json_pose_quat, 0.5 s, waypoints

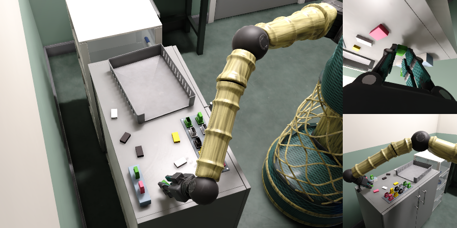R 958 -156 49, 2 -65 -76, 99 9 -5, 23. Base. Camera 1398 351 1264, -41 -47 -78, -77 64 2
{"arm": {"position": [0.958, -0.156, 0.049], "rotation": [0.239, 0.626, 0.699, -0.250], "gripper": 0.023}, "base": [0.000, 0.000, 0.000]}

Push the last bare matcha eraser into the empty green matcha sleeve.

{"arm": {"position": [0.874, -0.225, 0.083], "rotation": [0.012, 0.506, 0.851, -0.143], "gripper": 0.015}, "base": [0.000, 0.000, 0.001]}
